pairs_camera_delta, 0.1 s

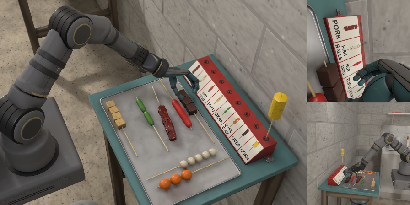R 111 -30 1382, 39 88 27, 89 -43 14, 35, tips 13 16 104, 20 64 106, 5 63 105. Base. Camera 1099, 0 -64 -77

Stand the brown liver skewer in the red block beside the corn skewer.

position x=+2 y=+10 z=+14 grip=+1 thumb thumb_x=+0 thumb_y=-1 thumb_z=+0 index index_x=+0 index_y=-1 index_z=-1 middle middle_x=+0 middle_y=+0 middle_z=+0 | base forward=+0 left=+0 turn_left=+0.0
